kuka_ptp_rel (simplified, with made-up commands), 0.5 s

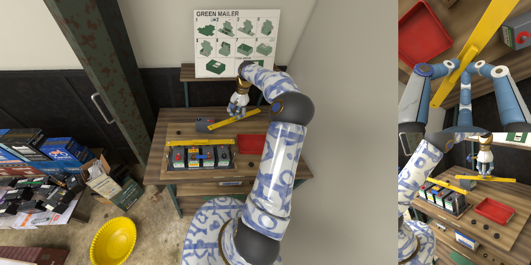R joints 26 42 33 67 -22 78 -21, 610 -76 1027, -1 0 -100, 90 43 -1, 7, tips 0 -17 146, 6 7 142, -7 7 143. Torso joints 526. Base. Camera 19 148 1549, 67 -2 -74, -4 -100 0

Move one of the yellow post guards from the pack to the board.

PTP_REL {A1 -1.36, A2 16.84, A3 -1.16, A4 -16.18, A5 -5.47, A6 -0.59, A7 -16.96}
GRIP(0.0)
SET_index({index_x -0.7, index_y -0.2, index_z -0.1})
